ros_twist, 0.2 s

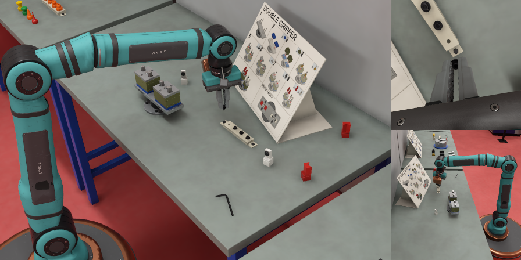R 662 -150 87, 1 0 -100, -95 31 -1, 8. Base. Camera -164 -1333 1119, 41 67 -62, 82 -57 -8

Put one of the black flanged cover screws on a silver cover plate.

twist: {linear: {x: -0.063, y: 0.224, z: 0.107}, angular: {x: 0.00, y: 0.00, z: 1.65}}
gripper: {position: 0.000}
cmd_vel: {linear: {x: 0.000, y: 0.000}, angular: {z: 0.00}}
